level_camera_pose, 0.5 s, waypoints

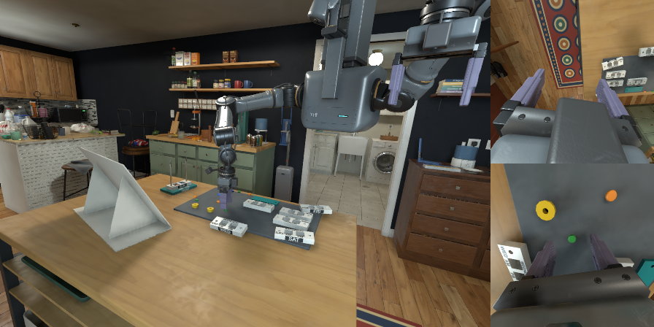R -65 387 894, 0 100 0, 22 0 98, 62. L 336 -38 432, 0 100 0, -73 0 69, 94. Base. Camera 432, 1 23 97, 100 -5 0
R484597474500600500522500598062 L584491358500600500427500569094 B500500500

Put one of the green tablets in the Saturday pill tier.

R484602473500600500522500598033
